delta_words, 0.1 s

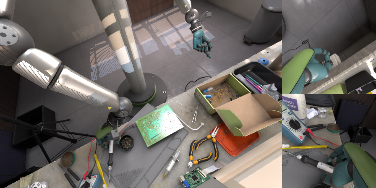R -241 569 99, 2 91 -42, -100 -1 -6, 20, tips 15 23 124, 15 71 126, 6 44 74, -10 40 67, -22 39 60. L 307 553 594, 42 8 -90, 3 -100 -7, 0, tips 33 -78 94, 29 -110 122, 5 -40 64, -10 -38 59, -22 -38 54. Camera 1150, -15 84 52, 98 18 0

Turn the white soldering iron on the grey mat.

R down 2 tipaway 0 open 1t500500500i500500500m500500499r500500500l501500499 L right 0t500500500i500500500m500500500r500500500l500501500
